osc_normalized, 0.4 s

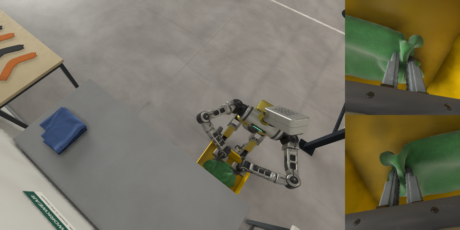R 406 -106 735, 10 0 -100, 4 100 0, 12. L 412 56 735, 10 0 -100, 4 100 0, 13. Base. Camera 911 -289 2217, -37 -21 -91, -59 81 6

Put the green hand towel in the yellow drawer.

[-0.164, 0.005, -0.155, 0.013, 0.117, -0.009, 0.88, -0.166, 0.009, -0.153, 0.005, 0.112, 0.003, 0.87, 0.000, 0.000, 0.000]
